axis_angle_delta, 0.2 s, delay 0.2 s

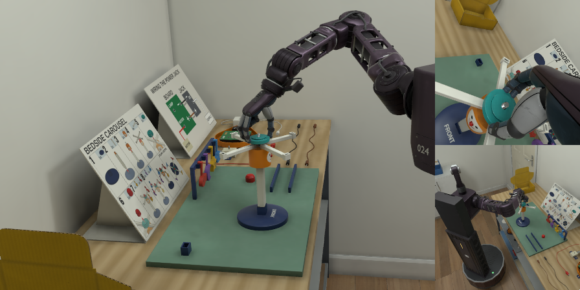R 322 -397 254, -1 3 -100, 98 -19 -2, 47, tips 13 9 105, 20 68 106, 5 69 105, -8 36 47, -18 36 43. Base. Camera 1028 799 730, -41 -85 -34, -88 46 -7

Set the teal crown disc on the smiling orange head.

position: 0.1 0.0 -0.4; rotation: -0.83 -0.50 -0.23 0.1; gripper: 3.2; thumb: 0.1 1.6 -0.2; index: -0.1 -0.9 -0.1; middle: 0.0 -0.7 -0.2; ring: 0.0 0.0 0.0; little: 0.0 0.0 0.0
base: 0.0 0.0 0.0
